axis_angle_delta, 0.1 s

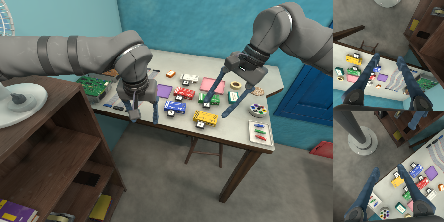R 484 -201 1060, -2 36 -93, 76 62 22, 58. L 494 34 1011, 18 -4 -98, 20 98 -1, 56. Camera 101 -7 1429, 71 -6 -71, -8 -100 0

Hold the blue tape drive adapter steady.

right position: 4.6 0.8 -2.7; rotation: 0.46 0.12 -0.88 12.5
left position: 3.1 -2.1 -2.0; rotation: -0.22 -0.93 -0.28 3.7
